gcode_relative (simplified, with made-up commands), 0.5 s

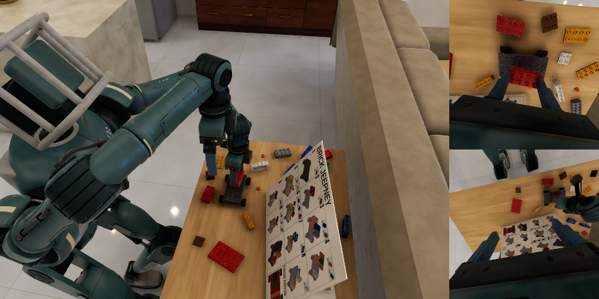R 416 15 402, 0 0 -100, 0 100 0, 110. L 438 211 100, -1 0 -100, 20 98 0, 57. Base. Camera 531 -503 929, -13 70 -70, 99 15 -3

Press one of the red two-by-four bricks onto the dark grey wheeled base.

T2 G91 G1 X7.9 Y22.1 Z-18.8 A0.0 B0.1 C6.9 S46.7
